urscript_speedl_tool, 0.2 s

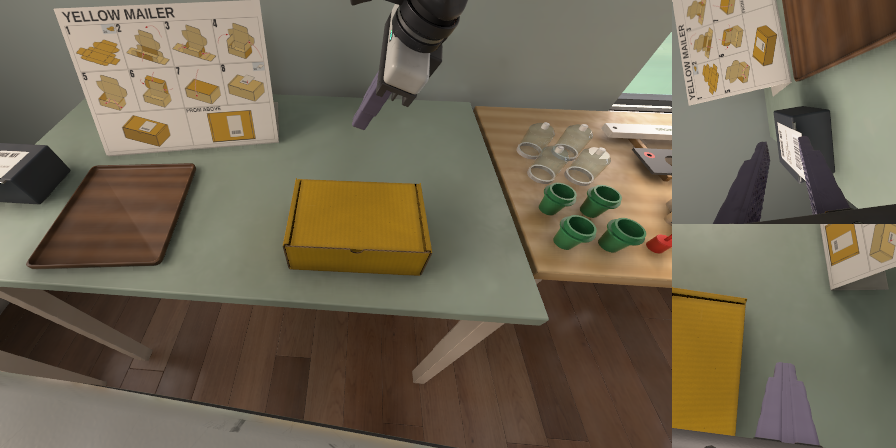R 43 292 444, -31 90 30, 15 -27 95, 0. L -661 358 324, 11 34 93, 0 94 -34, 34. Base. Head 8 53. Camera 482, 0 80 61, 100 0 0

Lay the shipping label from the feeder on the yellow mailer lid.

speedl(in_tool([0.000, 0.033, -0.004, 0.00, 0.00, 0.00]), a=5) # right
rq_move(255) # right
speedl(in_tool([-0.154, 0.033, -0.005, 0.34, -0.12, 0.10]), a=5) # left
rq_move(188) # left
set_base([0.000, 0.000, 0.00])
set_head([0.00, 0.00])
